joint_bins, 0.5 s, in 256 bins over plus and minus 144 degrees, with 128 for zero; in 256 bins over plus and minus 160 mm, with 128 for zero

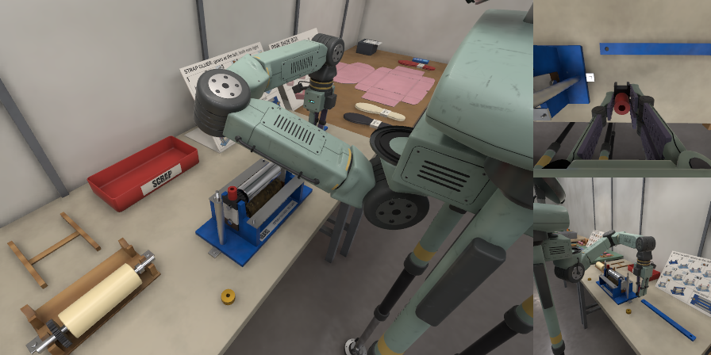R joints -27 110 75 124 65 92 -99, 511 -235 930, -1 1 -100, -1 -100 -1, 23. Torso joints 605. Base. Camera 195 463 1385, 44 -62 -65, -81 -59 3

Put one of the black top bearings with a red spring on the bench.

134 124 139 128 137 122 125 29 127 128 128 128
